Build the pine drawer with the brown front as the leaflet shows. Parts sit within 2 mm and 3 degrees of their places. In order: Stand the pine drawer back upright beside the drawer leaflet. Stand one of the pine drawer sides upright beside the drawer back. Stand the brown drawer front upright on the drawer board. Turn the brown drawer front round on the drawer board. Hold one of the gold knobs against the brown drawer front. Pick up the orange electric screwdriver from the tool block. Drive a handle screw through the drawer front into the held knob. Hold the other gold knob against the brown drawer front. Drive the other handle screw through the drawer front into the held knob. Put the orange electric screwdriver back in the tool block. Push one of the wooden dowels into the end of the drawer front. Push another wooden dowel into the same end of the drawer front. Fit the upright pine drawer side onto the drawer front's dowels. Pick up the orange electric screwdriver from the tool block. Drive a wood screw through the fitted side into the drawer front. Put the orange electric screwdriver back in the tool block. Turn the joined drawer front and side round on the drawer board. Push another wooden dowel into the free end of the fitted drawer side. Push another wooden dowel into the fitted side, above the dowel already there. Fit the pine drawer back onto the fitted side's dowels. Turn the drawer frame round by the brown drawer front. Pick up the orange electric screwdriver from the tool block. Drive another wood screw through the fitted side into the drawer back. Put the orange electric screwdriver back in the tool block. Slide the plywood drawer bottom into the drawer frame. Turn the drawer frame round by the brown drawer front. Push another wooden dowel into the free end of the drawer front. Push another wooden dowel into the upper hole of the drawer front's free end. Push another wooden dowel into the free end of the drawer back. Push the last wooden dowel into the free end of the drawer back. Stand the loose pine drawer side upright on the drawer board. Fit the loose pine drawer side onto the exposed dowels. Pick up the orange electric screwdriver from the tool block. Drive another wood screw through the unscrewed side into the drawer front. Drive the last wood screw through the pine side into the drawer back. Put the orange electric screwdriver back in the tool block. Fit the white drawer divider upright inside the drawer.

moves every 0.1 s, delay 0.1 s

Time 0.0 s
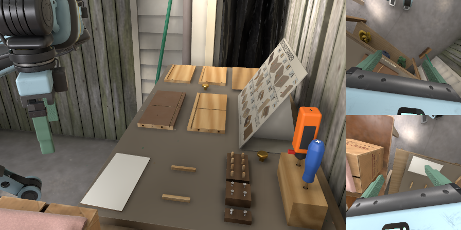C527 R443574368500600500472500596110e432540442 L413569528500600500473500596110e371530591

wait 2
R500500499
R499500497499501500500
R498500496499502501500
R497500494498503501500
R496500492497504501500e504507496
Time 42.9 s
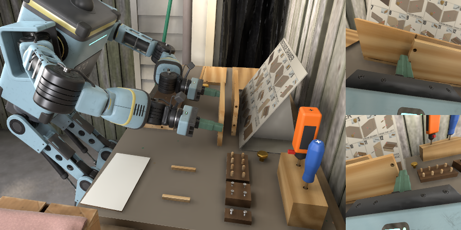C527 R538616444597517481481500402000e433569413 L549615509597516483483501401000e490599595

hold
R501505506 L498504495500502501500
hold
hold
R500505503 L498504497
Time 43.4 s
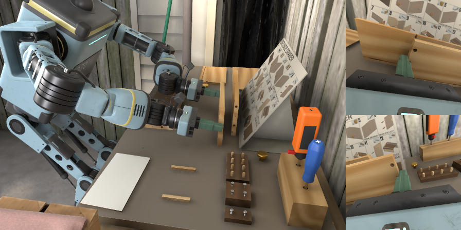C527 R538616444597516481481500402000e433570413 L549615509597515483483500401000e489600595

R500505500 L498504500
R499505498 L499504503
R498501495 L499501506
R490495495500500500500 L490494510
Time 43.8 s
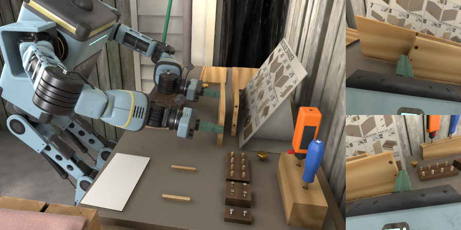C527 R538618443597517482482500402000e432570413 L549617510597516482481500402000e490600596

R481490498 L480489514
R476489503500501501500 L478489523500500502500
R477490511501500503500e489490494 L481492533501500504500e505495533
R482494523501500506500 L487497543501500506500
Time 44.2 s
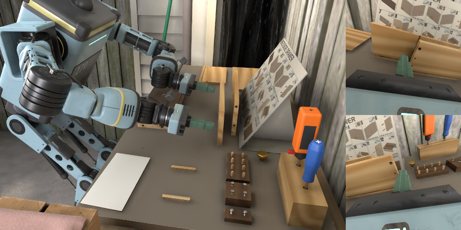C527 R530614443597518482482501402000e426568409 L541613518597518481481500402000e490600603

R487498533501500508500 L492499549502500508500
R489501539501500509500 L495501551502500509500
R490501539501500509500 L495501551502499509500
R490500539502500509500e525492516 L494502551502499508500
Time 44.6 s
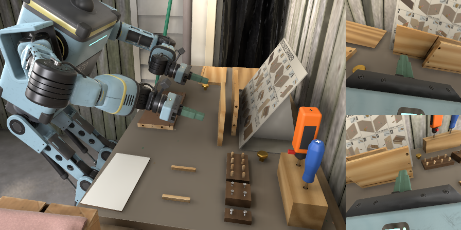C527 R524613458594529483482500402000e429565411 L537612538594529481481500402000e491598623

R490500539502500508500e526490517 L494501551501500508500
R490500540501500508500 L494501551501500508500
R490501537501500509500 L494501547502500508500
R494500523 L497500529501500505500
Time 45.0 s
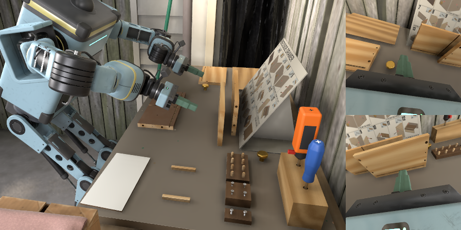C527 R520613475590541484482500402000e440561418 L534613560590540482481500402000e485594644

L499500510
hold
hold
hold
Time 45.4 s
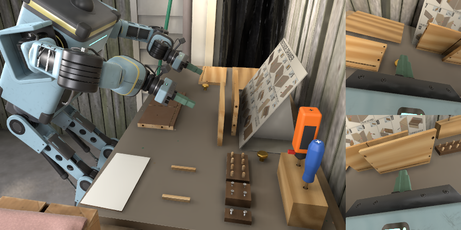C527 R519613478588544484482500402000e444560421 L534613565588543483481500402000e482591651

hold
R500500500
hold
B496498500
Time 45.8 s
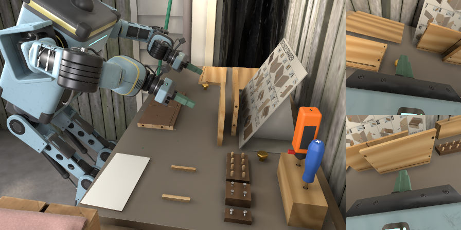C527 R519613478588544484482500402000e444560421 L534613565588543483481500402000e482591651

B486493500
B472487500
B459481500
B451477500
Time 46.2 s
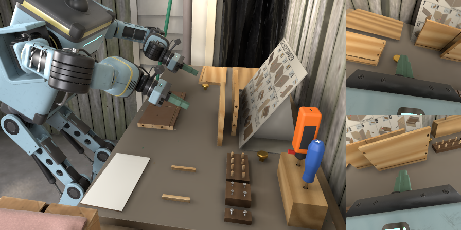C527 R511614476588544484482500402000e438560420 L526613563588544483481500402000e476591650

B450477500
B456480500
B467484499
B481491499
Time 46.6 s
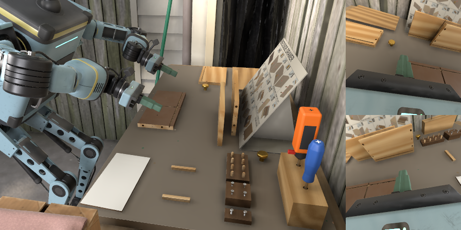C527 R488613471588544484482500402000e416560414 L503612557589543483481500402000e454591644

hold
hold
hold
hold
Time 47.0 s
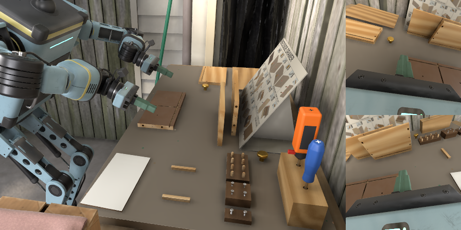C527 R486613470588544484482500402000e411560413 L501613557588543483481500402000e449591643

hold
hold
hold
hold
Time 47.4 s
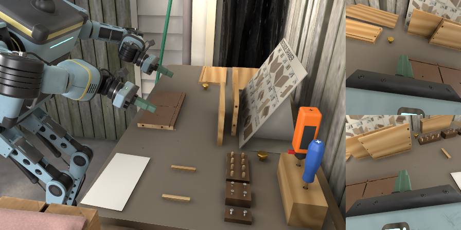C527 R486613470588544484482500402000e411560413 L501613556588543483481500402000e449591643

R498513502 L500514500
R497524503500501499500 L500526499
R498520503 L500521499
L500507500
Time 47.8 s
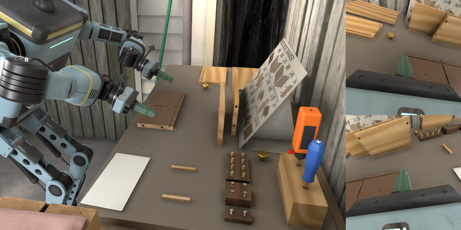C527 R485619471588543483481500402000e412564414 L501619556588543483481500402000e448594643

R499500500
L500500500
R500502500 L500502500
R499511501500500501500 L500510500
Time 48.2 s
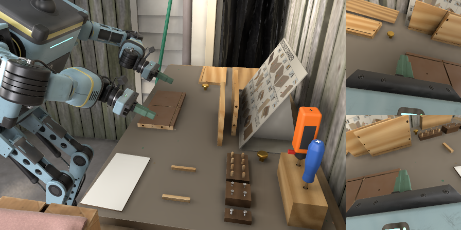C527 R485620471589543483481500402000e413565414 L501620556588543483481500402000e448595643

R498521503500500502500 L500519501501500501500
R499523503 L500521500
R499520502 L500517500
R499515501e505506506 L500514500
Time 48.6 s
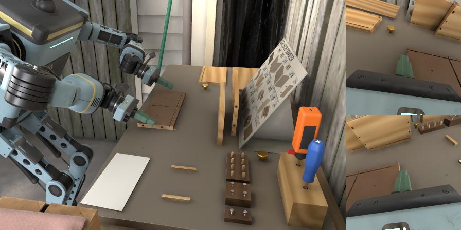C527 R484628472588545483481500402000e414569415 L501627556588544483480501402000e447598642

R500511501e505503506 L500510499
R501506503e504502504 L499506497
R501502504500500501500e504502505 L499503496
R501501506e504503505 L499501495500500500500
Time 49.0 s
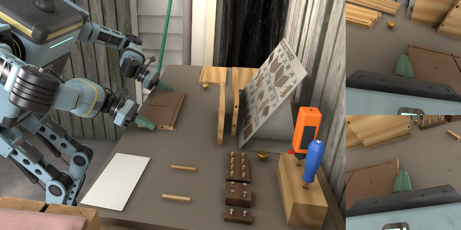C527 R484632472588544482480500402000e416571417 L501631556588544483481501402000e446600642

R501501508 L498501493
L498501492
hold
hold
R501490509501499501500 L498490492499501502500
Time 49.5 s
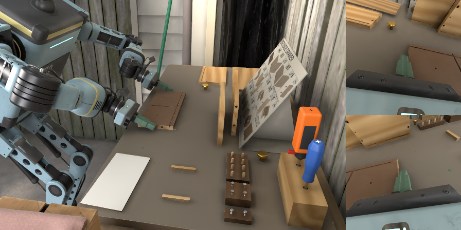C527 R484631472587545481479499402000e416571417 L501631556589544484482502402000e446600641

R500480509501499503500 L497480492500501504500
R499478503502500507500 L497477497501500507500
R496480504503499512500 L493480496501501512500
R495484505503499514500 L493484497502501514500
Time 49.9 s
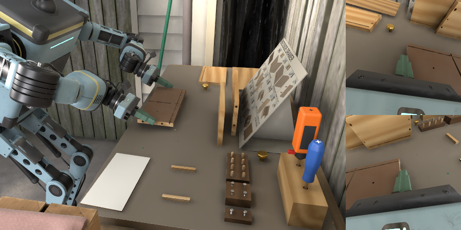C527 R484626473585550481479499402000e416567417 L500625555586549485482502402000e449597640

R495486505503499514500 L493486497502501514500
R495487504504499514500 L493487497502501514500
R494487504504499514500 L492487497501501515500e509481493
R494487505504499514500 L492487497501501515500e508483494
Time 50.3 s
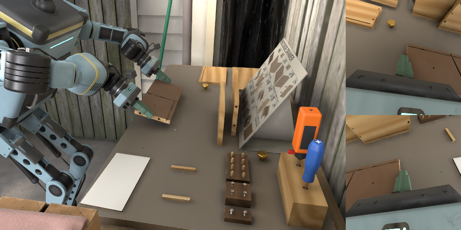C527 R482621474572568484480498402000e414558416 L498620555574567488482502402000e452591638

R495488505504499514500 L493487497502501514500
R495488505503499515500 L493488497502501514500
R494488505503499515500e500483504 L493488497501500515500
R494488505504499514500 L493488498501500515500
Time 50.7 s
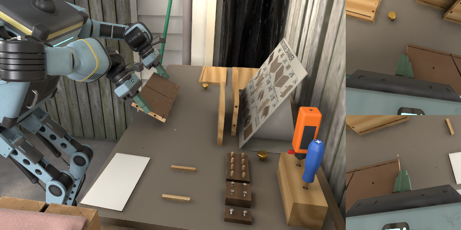C527 R479616474556582487480498402000e413551416 L495615556558581491482503402000e455584636

R494490505504500514500 L492489497502501515500
R495491505504500514500 L492490497502501514500
R495492505504499514500 L492492497501501514500
R494493505504499514500 L492492497501501515500
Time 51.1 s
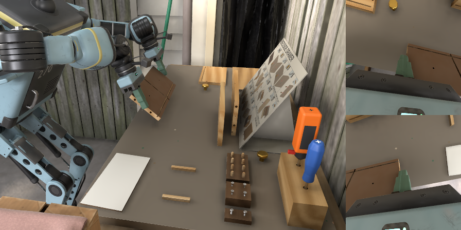C527 R477612475537592490480498402000e414547418 L492612556539592495482503402000e458580632

R494493505504500514500 L492493497501501515500e506487490
R494495505504500514500 L493495497501500515500e505483493
R494496506505500514500 L493496497501500514500e505481492
R494496506505500514500 L492497498501500514500e504482493
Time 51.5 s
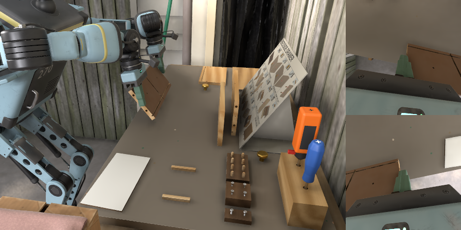C527 R474611475516598494480498402000e416546420 L490610557518598499481502402000e460576629

R494497505504499514500 L492497497501500515500e504486491
R494498505504499514500 L493497497501500515500e504486490
R494499505504500515500 L493498497502501515500e504485489
R494499505504500515500 L492499497502500514500e503487490
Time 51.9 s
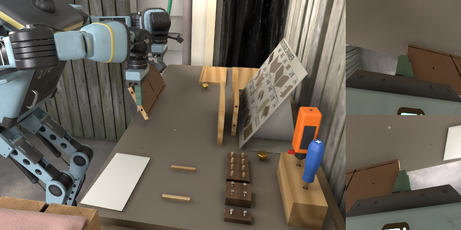C527 R472610476496600499481498402000e419548423 L487609557497600503482502402000e461569626

R494499506504500514500 L492499497501500514500e503489490
R494499506504500514500 L493498498501500515500e503489489
R494499506504500514500 L493498498501500515500e503490488
R494501505504501514500 L493500497501500514500e503491487
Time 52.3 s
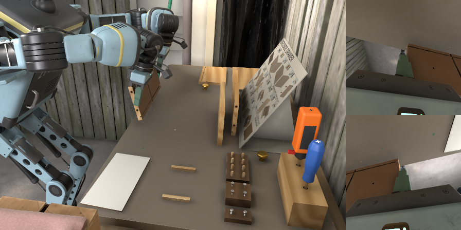C527 R469610476474597503481498402000e423550427 L484610558476597507481503402000e462564621

R494505505504501514500 L493505497501499514500e503495487
R496511505503500510500 L495511497501499510500e502498490
R498517505 L497516497e501501495
R499515504502500501500 L498514496499500501500
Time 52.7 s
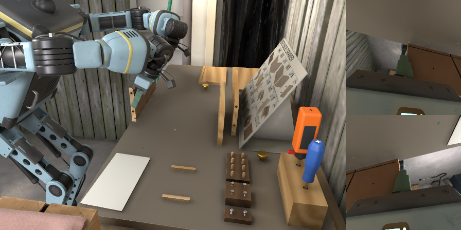C527 R467613477457590507481498402000e427554431 L482612558458590511481503402000e463562617

R500511504 L498511496
R501508504 L499508496
R501507504 L499506496
R500508503 L500504496
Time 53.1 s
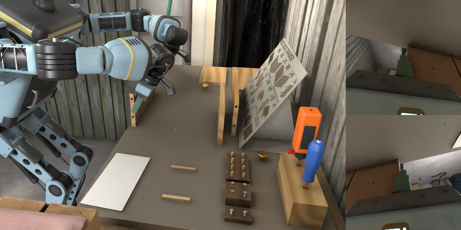C527 R466618477456589507481499402000e427557432 L482618558457590511481503402000e463564617

hold
L499504496
hold
hold
R503505503500500499500 L499505497499499499500
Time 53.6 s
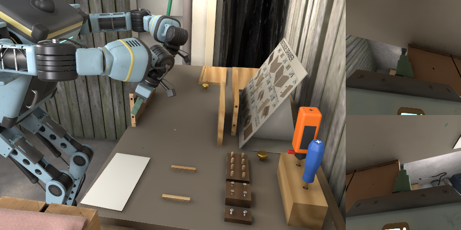C527 R466619477455589508481499402000e427558431 L482618558457590511481502402000e463564617

R504506503501499498500 L499505497499498498500
R504509504501499498500 L499508497
R502511504 L499510497
R501510504
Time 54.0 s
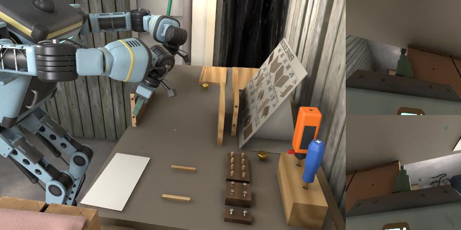C527 R467619476457590507483500402000e428558432 L482618558459591510482502402000e463564618

hold
hold
hold
R499508504501501499500 L500505496501500500500
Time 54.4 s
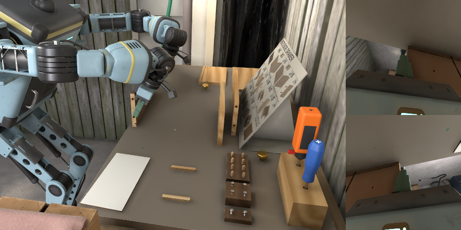C527 R467621477457590507483499402000e428559432 L482620558459591510482502402000e463565618

R499511504502501499500 L501506496501501499500
R499513504502501499500e498503497 L501509496
R500513504e500501500 L500511496
Re500503500
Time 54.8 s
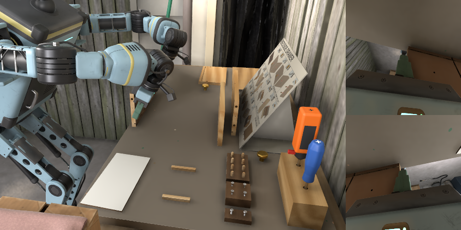C527 R467623476458590508482501402000e427559431 L482621558459591511481504402000e463565617

L499505497500500500500
hold
hold
R501507505502501499500 L500504497
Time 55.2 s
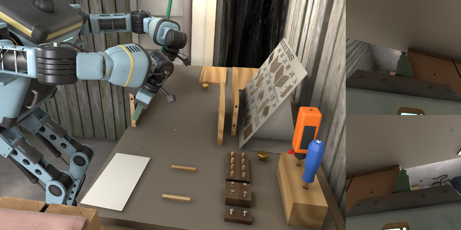C527 R467624477458590508482500402000e427560431 L482622558459591511481504402000e464566617

R502510505 L500505498501499499500
R502512505502500499500 L500507498
R501512505 L500509497
R501509505 L500508497
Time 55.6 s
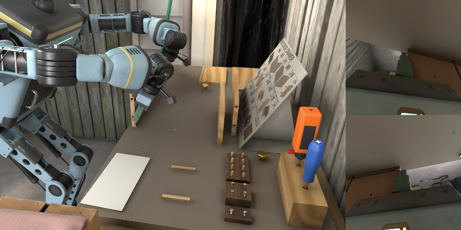C527 R467626476458590509482502402000e427561431 L482623558460591512482505402000e464566616

hold
R501507505
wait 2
R500507503 L500503501
R500507501 L501503503
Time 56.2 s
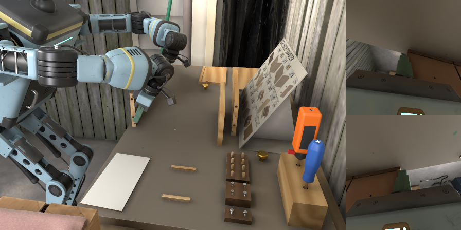C527 R467626476458590509482502402000e428561431 L482623558460591512482505402000e464567616

R500507499 L501503506
R499506497 L501498507500500500500
R499500495 L501485506e498489506
R499497495 L500472506e498482506
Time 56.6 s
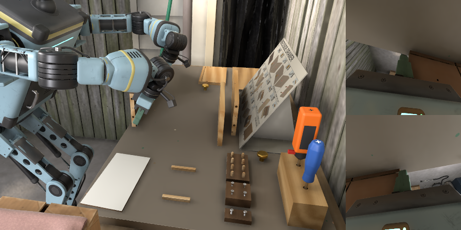C527 R467628476458590510482502402000e427562430 L483624560460591512482505402000e463567618

R499487495 L493466507
R499475494e495485495 L484468508
R499469494 L468475509
R499471494 L455482509
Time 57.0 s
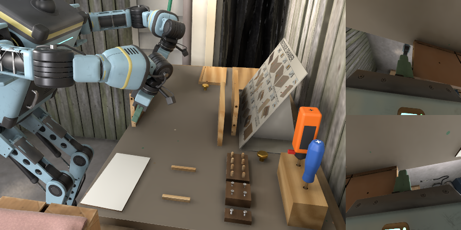C527 R467623474459590510482503402000e425559428 L480611563460591512482505402000e462560623

R499482496 L452479507501497499500e490488525
L458471502503492498500e490480518
L473461495504487496500e493473506
R500500500 L488454488505482494500
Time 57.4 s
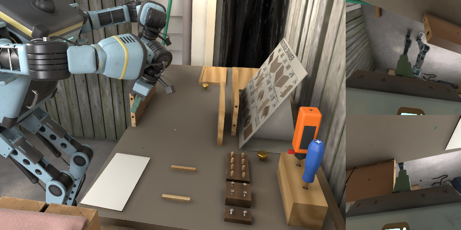C527 R466615472459590510482503402000e424556427 L461601566462592511487507401000e458554632

L500452480506477492500
L507458474507475491500
L511471467507473491500e500471471
L512486461506472491500e501476467
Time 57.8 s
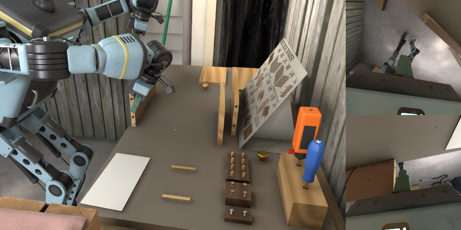C527 R466615472459590510482503402000e424555427 L459582558470595508520515403000e457541627

L513496458505471490500e501481465
L514500457504471490500e500484465
L514504458503470491500
L513507460502470491500
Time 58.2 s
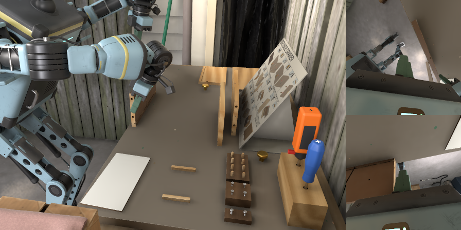C527 R466615472458590510482503402000e424555427 L465578541481598506560516422000e457532612

L512518465501470491500
L511528469500470491500e500500478
L510537473499470491500e501503480
L508538478499473492500e502505482
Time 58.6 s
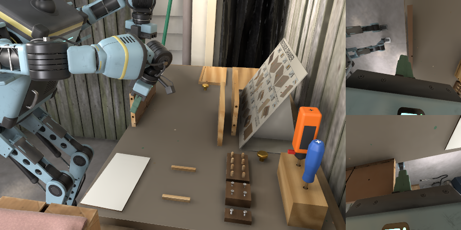C527 R466615472459590510482503402000e424555427 L470585525492600502590508456000e457531599

L504525487499483495500
L502509496
hold
L500500500500500500500
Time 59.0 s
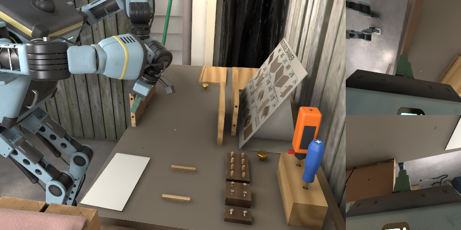C527 R466615472459590510482503402000e424555427 L472596519500600500598500481000e458532594

hold
L500500500500500500540
L500500501500500500540
L500500500500500500540
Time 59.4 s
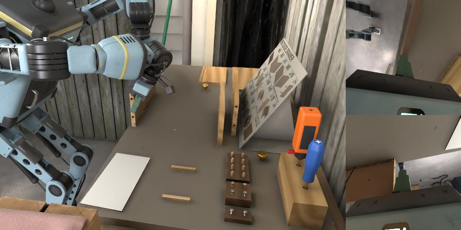C527 R466615472459590510482503402000e424555427 L472596519500600500598500481000e458532594

L500499500500500500527
hold
L500500500
hold
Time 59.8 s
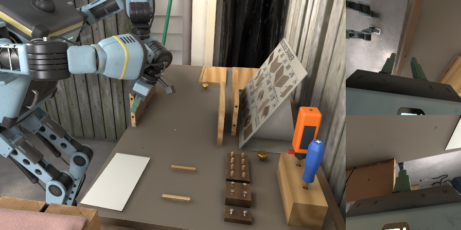C527 R466615472459590510482503402000e424555427 L472596519500600500598500481042e458532594

hold
L499501500
L494508501500501500500
L491516502
L493523502
L497527501
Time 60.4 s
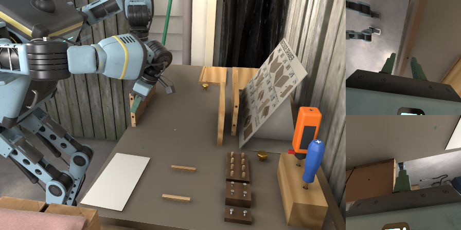C527 R466615472459590510482503402000e424555427 L470599519500600500598500480042e458533595

L499530500501501500500e504512497
L500529500e503510496
L499523500500500500500
L500516500
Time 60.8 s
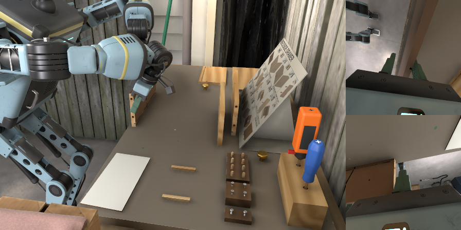C527 R466615472458590510482503402000e424556427 L469611520500600501598500480042e460538594

L500508500
hold
L500500500
hold
L500500500500500500460
